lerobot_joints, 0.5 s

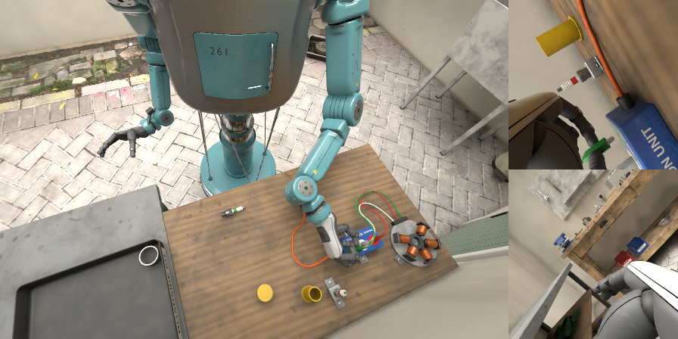R joints -35 4 5 76 54 61 71, 190 -433 744, 99 -17 1, -17 -98 -7, 96, tips 15 -12 123, 21 106 124, 4 106 125. L joints 34 15 -46 76 -45 -75 6, 587 296 851, 22 94 -27, -97 25 7, 1, tips 18 -35 106, 20 -56 108, 7 -45 62. Torso joints 322. Base. Camera 661 -16 1460, -47 8 -88, 8 100 5
{"right_j1.pos": -35.3, "right_j2.pos": 4.5, "right_j3.pos": 4.9, "right_j4.pos": 76.1, "right_j5.pos": 54.3, "right_j6.pos": 60.8, "right_j7.pos": 70.6, "right_grip.pos": 100, "right_thumb_x.pos": 15.0, "right_thumb_y.pos": -12.0, "right_thumb_z.pos": 123.1, "right_index_x.pos": 21.2, "right_index_y.pos": 105.6, "right_index_z.pos": 124.3, "right_middle_x.pos": 4.0, "right_middle_y.pos": 106.3, "right_middle_z.pos": 125.3, "left_j1.pos": 34.4, "left_j2.pos": 15.3, "left_j3.pos": -46.0, "left_j4.pos": 75.7, "left_j5.pos": -45.3, "left_j6.pos": -75.4, "left_j7.pos": 6.1, "left_grip.pos": 1, "left_thumb_x.pos": 17.9, "left_thumb_y.pos": -34.7, "left_thumb_z.pos": 105.9, "left_index_x.pos": 20.3, "left_index_y.pos": -56.5, "left_index_z.pos": 108.3, "left_middle_x.pos": 6.8, "left_middle_y.pos": -45.0, "left_middle_z.pos": 61.8, "t1.pos": 322.0, "forward.pos": 0.0, "left.pos": 0.0, "turn_left.pos": 0.0}

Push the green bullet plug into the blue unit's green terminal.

{"right_j1.pos": -35.3, "right_j2.pos": 4.5, "right_j3.pos": 4.9, "right_j4.pos": 76.1, "right_j5.pos": 54.3, "right_j6.pos": 60.8, "right_j7.pos": 70.7, "right_grip.pos": 100, "right_thumb_x.pos": 15.0, "right_thumb_y.pos": -12.0, "right_thumb_z.pos": 123.1, "right_index_x.pos": 21.2, "right_index_y.pos": 105.6, "right_index_z.pos": 124.3, "right_middle_x.pos": 4.0, "right_middle_y.pos": 106.3, "right_middle_z.pos": 125.3, "left_j1.pos": 34.3, "left_j2.pos": 14.8, "left_j3.pos": -46.3, "left_j4.pos": 73.8, "left_j5.pos": -46.0, "left_j6.pos": -74.6, "left_j7.pos": 7.6, "left_grip.pos": 0, "left_thumb_x.pos": 18.6, "left_thumb_y.pos": -43.9, "left_thumb_z.pos": 101.0, "left_index_x.pos": 20.8, "left_index_y.pos": -46.4, "left_index_z.pos": 102.1, "left_middle_x.pos": 6.8, "left_middle_y.pos": -44.9, "left_middle_z.pos": 61.9, "t1.pos": 322.0, "forward.pos": 0.0, "left.pos": -0.1, "turn_left.pos": 0.0}
